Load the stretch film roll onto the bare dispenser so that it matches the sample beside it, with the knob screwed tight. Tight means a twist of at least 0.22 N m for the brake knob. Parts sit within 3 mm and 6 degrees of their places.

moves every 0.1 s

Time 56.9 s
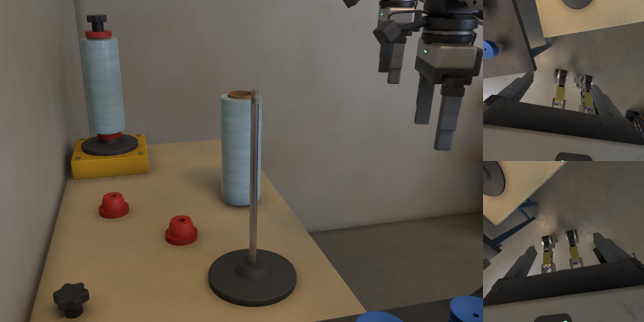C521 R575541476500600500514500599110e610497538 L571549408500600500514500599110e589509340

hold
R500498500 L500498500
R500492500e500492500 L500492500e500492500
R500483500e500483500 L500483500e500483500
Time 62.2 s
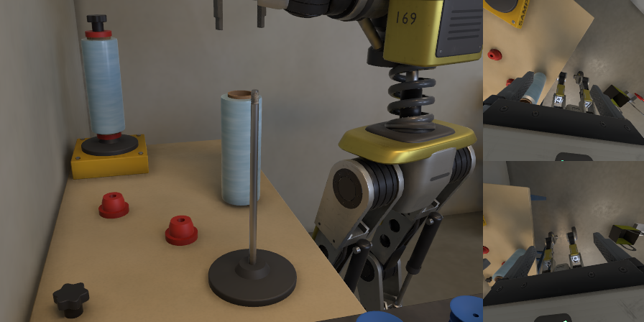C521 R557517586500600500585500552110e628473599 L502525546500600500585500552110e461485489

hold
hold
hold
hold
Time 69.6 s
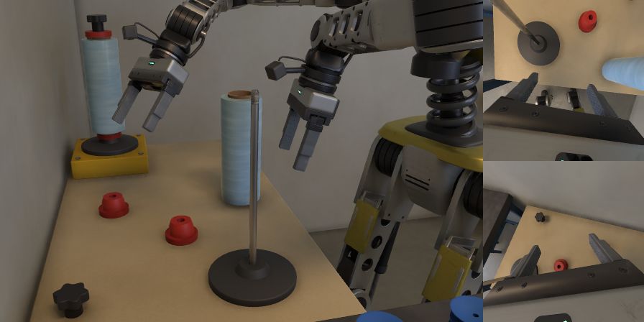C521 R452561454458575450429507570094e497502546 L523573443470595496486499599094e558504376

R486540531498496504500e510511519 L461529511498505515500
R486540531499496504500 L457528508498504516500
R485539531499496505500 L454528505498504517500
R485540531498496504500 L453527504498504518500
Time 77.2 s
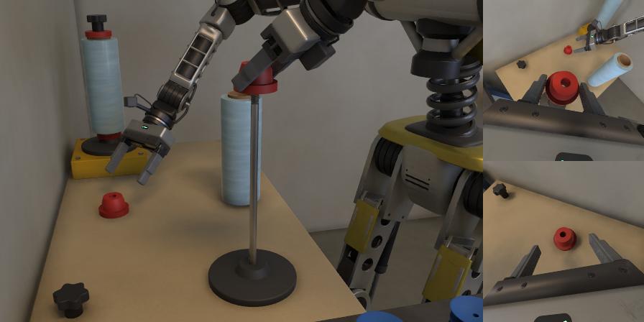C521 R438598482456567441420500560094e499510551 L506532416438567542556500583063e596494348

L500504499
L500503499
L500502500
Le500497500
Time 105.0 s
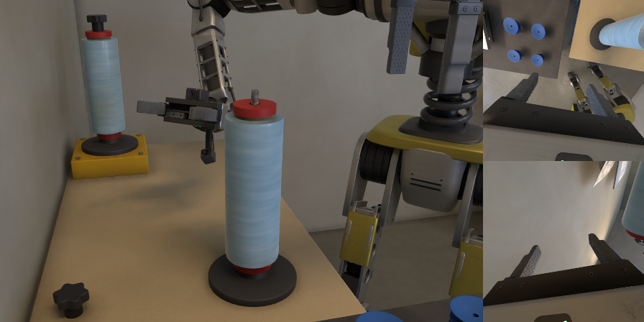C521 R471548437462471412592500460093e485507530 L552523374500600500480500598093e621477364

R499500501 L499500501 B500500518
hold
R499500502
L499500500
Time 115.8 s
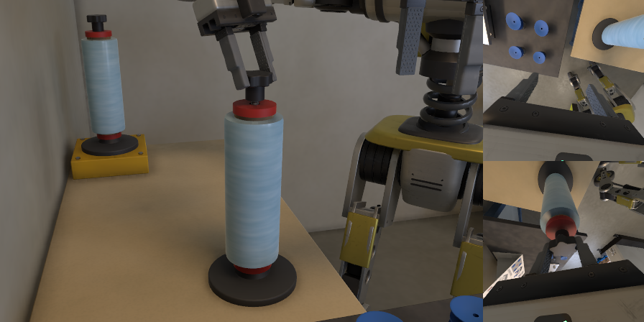C521 R508532414529591469572500569045e475496500 L553523373500600500478500598093e624477365

R500500499500500500537
hold
hold
R500500500
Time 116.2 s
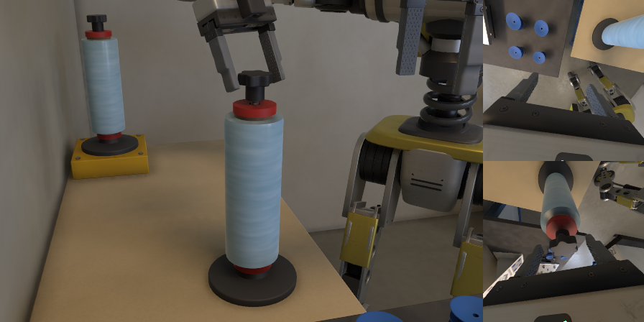C521 R508532414529591470572500569082e475496499 L553523373500600500478500598093e624477365

hold
hold
R500488500
R500477501500497502500e500490498
R500474503499486507500e501485491
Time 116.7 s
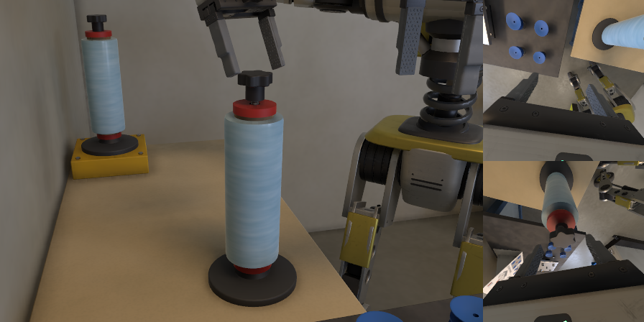C521 R508526414528591471569502572082e475494499 L553523373500600500478500598093e624477365

R499476505500475512500
R499479505500468515500
R499482506500464516489
R499486505501462515500
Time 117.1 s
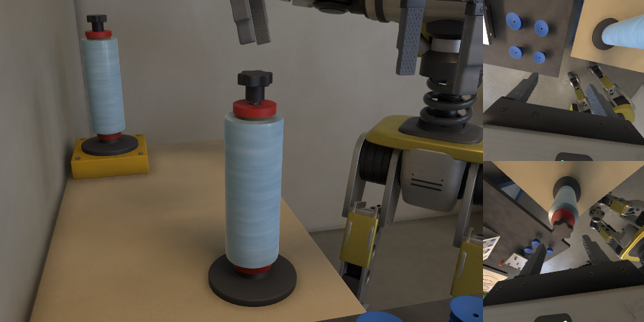C521 R508517417519597482524513596071e475489492 L553523373500600500478500598093e624477365

R499489503501461514500
R499495502501460512500
R499501501501459511500e502496487
R499507498500458509500
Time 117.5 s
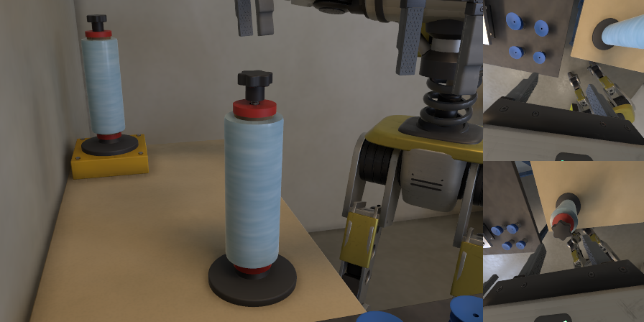C521 R507516417508599492461511592071e476486485 L553523373500600500478500598093e624477365

R500511497501457507500
R500513496501458506500
R500513496502460506500
R500511497502465505500e501502492
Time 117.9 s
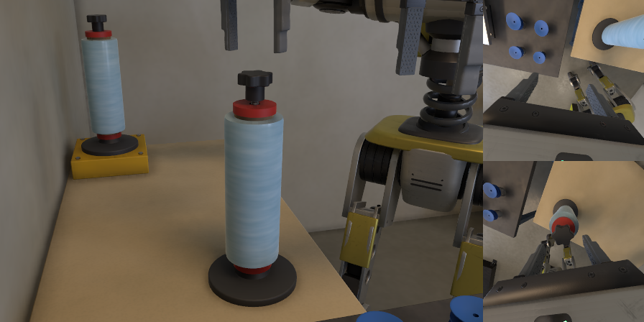C521 R507521416502600498414503552071e477489479 L553523373500600500478500598093e624477365

R500508497502472503500e502496494
R500505498501481502500e501494499
R500503499501489501500e501495499
R500502500501495500500
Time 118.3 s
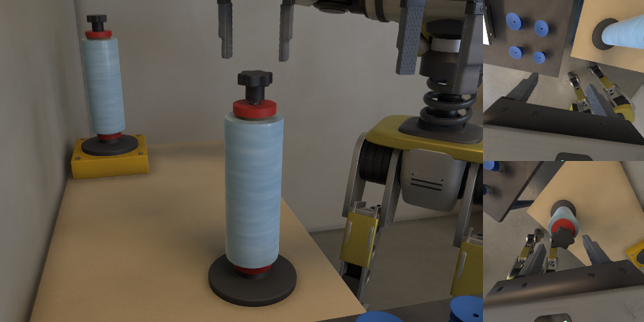C521 R507523415500600500404500528071e477487478 L553523373500600500478500598093e624477365

hold
hold
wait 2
R500507500
R501514500
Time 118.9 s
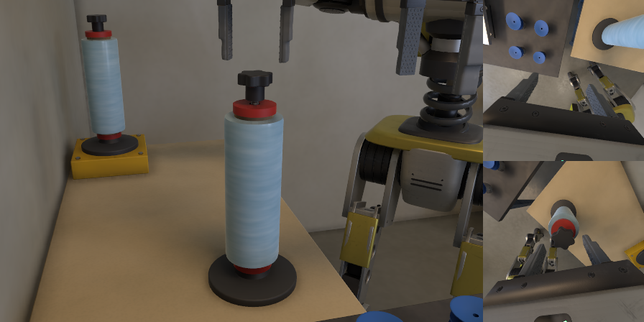C521 R507525415500600500404500528071e477487478 L553523373500600500478500598093e624477365

R500517501
R500517500
R500513500
R500508500
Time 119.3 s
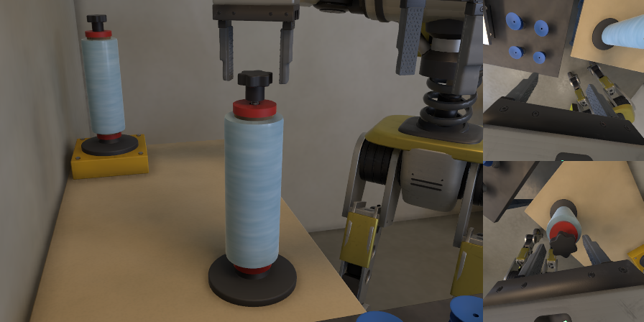C521 R508532415500600500404500528071e476490479 L553523373500600500478500598093e624477365

hold
hold
R500500500499500500461
hold
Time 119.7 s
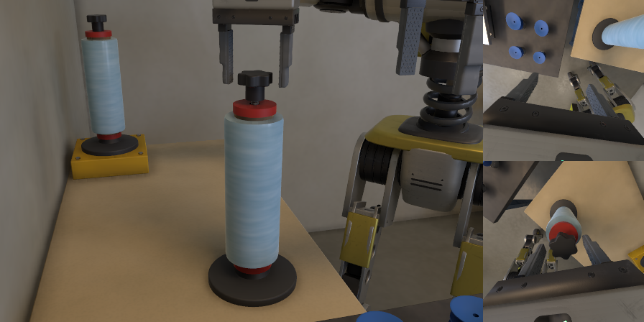C521 R508532415500600500404500528067e476491479 L553523373500600500478500598093e624477365

R500500500500500500500
hold
hold
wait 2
R500501500500504500500
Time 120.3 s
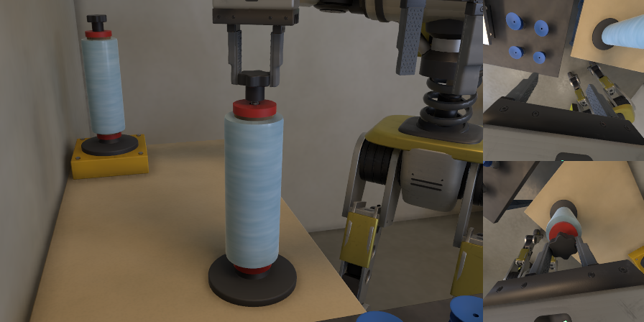C521 R508532415500600500404500528045e476491479 L553523373500600500478500598093e624477365

R500501500500523500500
R500501500500543500500e501495500
R500501500500552500500
R500501500500554500500
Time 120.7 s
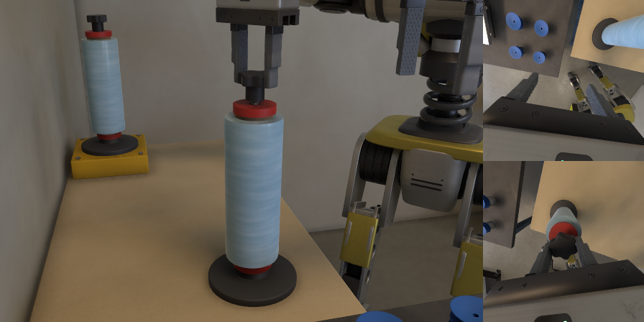C521 R508532415500600500432500574045e476489479 L553523373500600500478500598093e624477365

R500501500501555500500
R500501500500554500500e501495500
R499501500500554500500
R499501500500555500500
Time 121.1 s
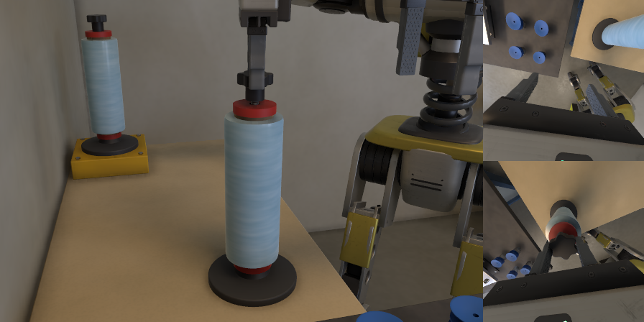C521 R508532415500600500508500600045e477488480 L553523373500600500478500598093e624477365

R499501500500555500500
R500501500500554500500e501495500
R500501500500554500500
R500501501500554500500
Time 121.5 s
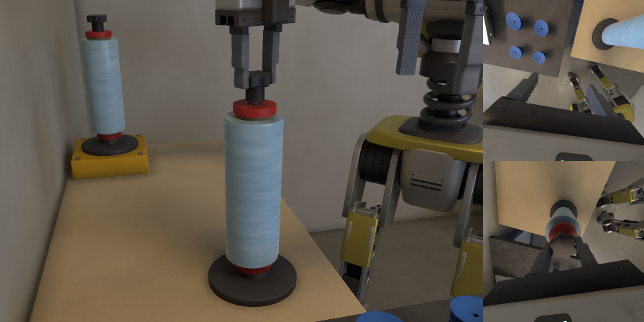C521 R508533415500600500579500561045e477486480 L553523373500600500478500598093e624477365

R500501501500554500500
R500501501500555500500e500495503
R500501501500555500500
R500501501500554500500
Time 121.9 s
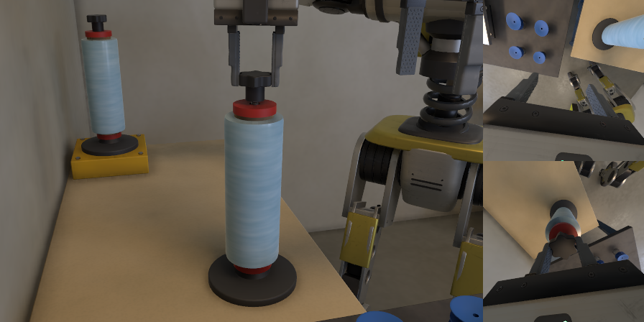C521 R507533415500600500599500483045e477485480 L553523373500600500478500598093e624477365

R500501501500554500500
R500501501500554500500e501494502
R500501501500554500500
R500501501500555500500
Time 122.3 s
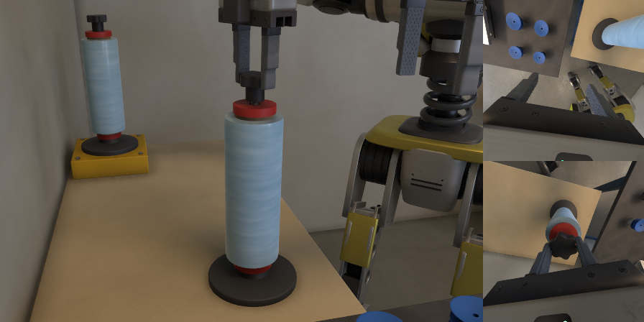C521 R507533415500600500555500416045e478483481 L553523373500600500478500598093e624477365

R500501501500555500500
R501501500500554500500e501494501
R501501500500554500500
R501501500500552500500
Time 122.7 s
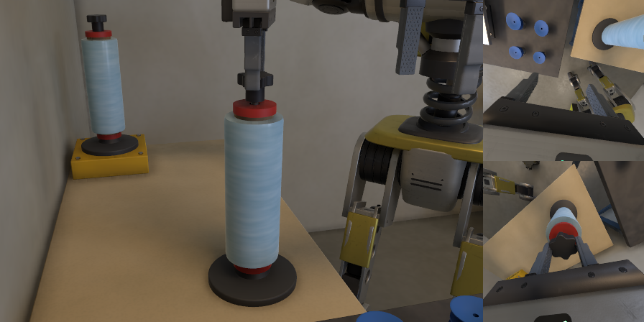C521 R507533415500600500475500403045e478481481 L553523373500600500478500598093e624477365

R500501500500543500500
R500501500500531500500
R500501500500517500500
R500501500500505500518
